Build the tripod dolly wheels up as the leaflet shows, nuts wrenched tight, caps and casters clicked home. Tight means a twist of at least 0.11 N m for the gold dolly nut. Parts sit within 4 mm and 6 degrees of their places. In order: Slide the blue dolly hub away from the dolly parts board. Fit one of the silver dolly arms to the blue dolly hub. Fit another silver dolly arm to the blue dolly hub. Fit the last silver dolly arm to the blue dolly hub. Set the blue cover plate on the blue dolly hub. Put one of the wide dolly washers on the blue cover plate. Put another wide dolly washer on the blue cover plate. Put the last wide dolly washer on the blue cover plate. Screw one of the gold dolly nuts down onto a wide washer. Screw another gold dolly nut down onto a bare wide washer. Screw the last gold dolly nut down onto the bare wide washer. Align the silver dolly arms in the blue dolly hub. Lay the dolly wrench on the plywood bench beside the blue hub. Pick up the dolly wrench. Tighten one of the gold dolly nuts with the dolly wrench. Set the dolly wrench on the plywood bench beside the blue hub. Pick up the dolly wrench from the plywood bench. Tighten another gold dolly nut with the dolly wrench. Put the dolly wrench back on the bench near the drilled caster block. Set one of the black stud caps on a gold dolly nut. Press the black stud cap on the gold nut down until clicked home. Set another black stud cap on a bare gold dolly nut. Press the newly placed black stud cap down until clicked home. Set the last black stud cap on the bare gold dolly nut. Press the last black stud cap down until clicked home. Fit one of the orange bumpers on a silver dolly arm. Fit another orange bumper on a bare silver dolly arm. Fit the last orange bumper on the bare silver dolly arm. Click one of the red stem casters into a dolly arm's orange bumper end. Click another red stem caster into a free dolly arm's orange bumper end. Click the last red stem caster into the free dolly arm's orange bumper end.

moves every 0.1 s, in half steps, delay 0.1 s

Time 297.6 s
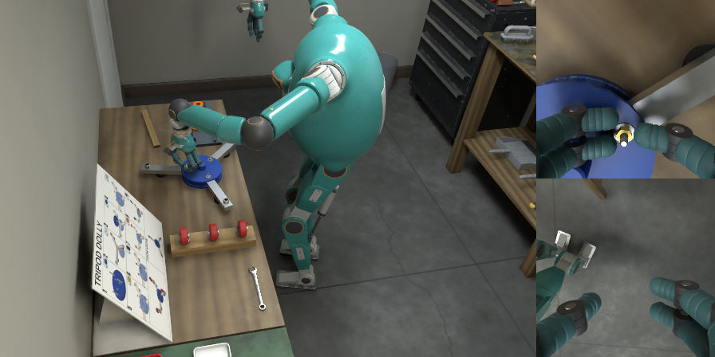C541 R501743756500600500466500594039t500471645i512528646m488528646e555694806 L443785588500600500419500559013t500515629i512486630m488486630e503715545

L501454512500502500500
L504450526500504500500
L511464560500510500500
L518482593500516500500
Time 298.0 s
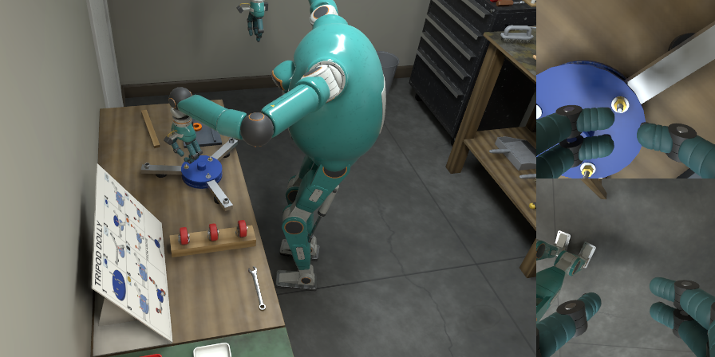C541 R501743756500600500466500594039t500471645i512528646m488528646e555694806 L444776592500600500421500561016t500517629i512484630m488484631e502712546

L519496609500518500500e452510544
L520500612500518500500
L519498609500518500500
L521502610499518497500
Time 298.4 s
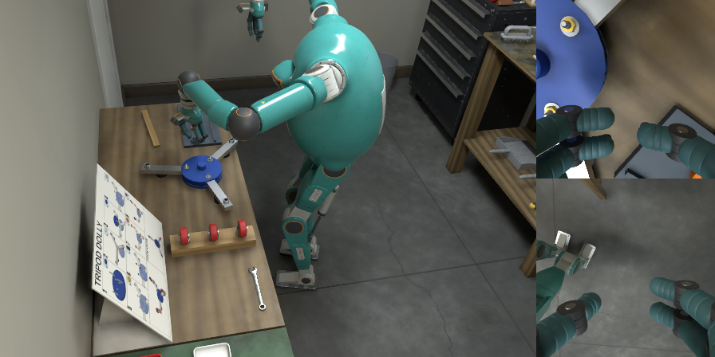C541 R501743756500600500466500594039t500471645i512528646m488528646e555694806 L448774615499600500430500571016t500517629i512484630m488484631e493714554

L520500612500518500500
L521500610500518500500
L521498610500518500500
L521498610500516500500
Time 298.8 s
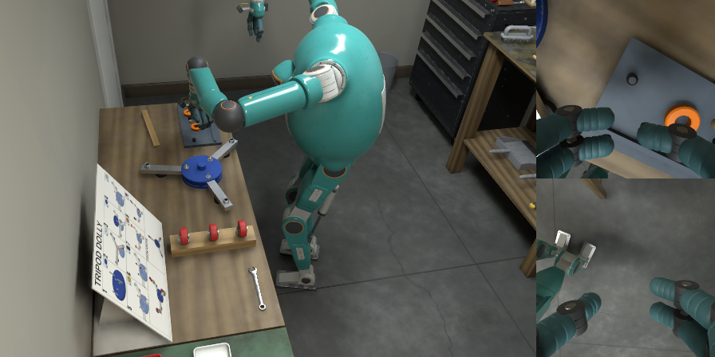C541 R501743756500600500466500594039t500471645i512528646m488528646e555694806 L453775639500600499440501580016t500517629i512484630m488484631e482718569

L521500610502518501500
L520502612502518501500
L519502609500518500500
L520506607500518500500
